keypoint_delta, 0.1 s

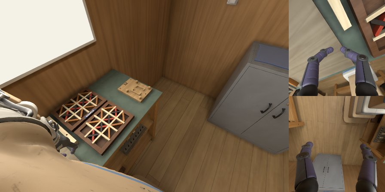R 450 347 -61, 0 100 0, -85 0 52, 126, tips 0 -74 146, 0 74 147. L -359 634 195, -3 100 -2, 91 3 41, 18, tips 0 17 146, 0 -17 147. Base. Head 31 49. Camera 691, 0 75 66, 100 0 0

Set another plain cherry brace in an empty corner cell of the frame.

R500500500500500500500500500 L456500471497500502507501502i500500500 B500500500
